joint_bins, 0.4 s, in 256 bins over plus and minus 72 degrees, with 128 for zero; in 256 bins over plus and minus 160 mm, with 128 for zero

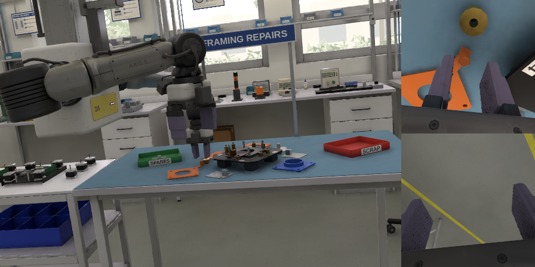R joints 89 70 -81 108 93 -98 66, 470 -400 257, 0 0 -100, 47 88 0, 94. L joints 73 57 -102 132 65 -77 -21, 343 229 49, 0 -1 -100, 98 -18 0, 33. Torso joints 372. Base. Camera 677 -1312 412, -21 96 -18, 98 19 -12

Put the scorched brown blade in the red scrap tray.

128 128 128 128 128 128 128 255 129 120 138 121 136 121 201 91 128 128 128 128
